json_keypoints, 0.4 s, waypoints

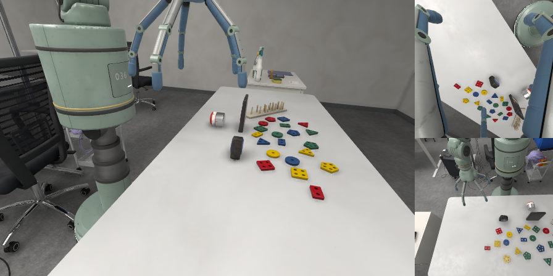R 503 -283 284, 1 0 -100, 10 100 0, 182, tips 0 -119 177, 111 -36 179, 70 96 179, -70 96 179, -111 -36 179. Camera 638 -682 365, -21 87 -45, 97 25 4
{"arm": {"points": [502.2, -282.6, 404.3, 493.0, -383.5, 284.5, 512.9, -182.2, 284.1], "thumb": [0.0, -118.9, 177.0], "index": [111.3, -36.2, 179.3], "middle": [69.5, 95.7, 179.0], "ring": [-69.5, 95.7, 179.0], "little": [-111.3, -36.2, 179.3]}}

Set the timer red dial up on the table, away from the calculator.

{"arm": {"points": [484.4, -183.3, 380.0, 444.3, -273.7, 258.1, 532.4, -91.6, 262.0], "thumb": [0.0, -106.4, 187.6], "index": [102.2, -33.1, 187.8], "middle": [62.4, 86.5, 187.7], "ring": [-62.4, 86.6, 187.7], "little": [-102.3, -33.1, 187.8]}}
